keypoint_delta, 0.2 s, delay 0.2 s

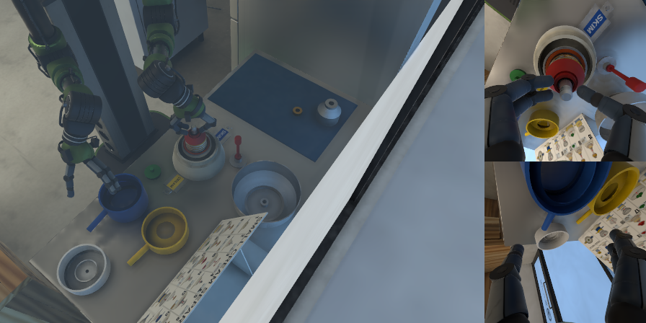R -409 901 472, 23 76 -60, 94 -32 -5, 126, tips 0 -75 146, 12 74 147, -12 74 147. L -142 910 681, 2 100 1, 100 -2 -4, 31, tips 0 25 130, 12 -23 131, -12 -24 130. Base. Camera 1844, 1 85 53, 100 -1 0

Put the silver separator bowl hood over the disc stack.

Rt500500500i500500500m500500500 L531453512521499498479499501t500511503i500489503m500490503 B500500500
